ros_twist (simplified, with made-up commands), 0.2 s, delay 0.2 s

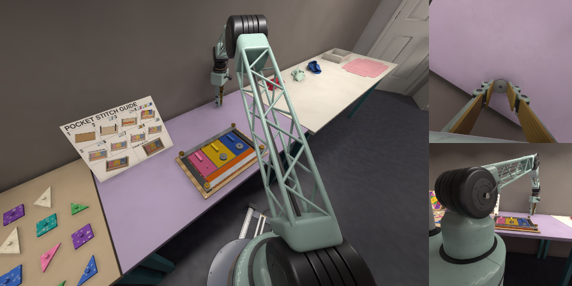R 1060 -81 28, 0 0 -100, -77 63 0, 38. Base. Head -13 48. Camera 57 192 705, 66 -15 -74, -23 -97 0

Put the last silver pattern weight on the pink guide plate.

twist: {linear: {x: -0.070, y: 0.026, z: 0.135}, angular: {x: 0.00, y: 0.00, z: 0.00}}
gripper: {position: 0.000}
cmd_vel: {linear: {x: 0.000, y: 0.000}, angular: {z: 0.00}}
head: {pan: 0.00, tilt: 0.00}
